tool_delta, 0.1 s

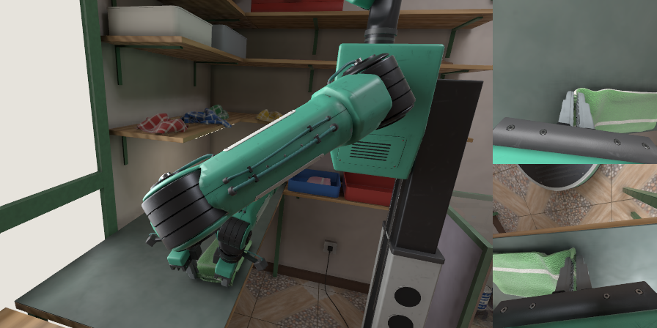R -31 566 687, -9 95 29, -27 25 -93, 6. L -133 567 713, 22 96 19, 26 -24 93, 5. Base. Camera 1387, 1 28 96, 100 -5 0

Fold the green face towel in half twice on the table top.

R502500503500501500499 L499499503500500500500 B500500500
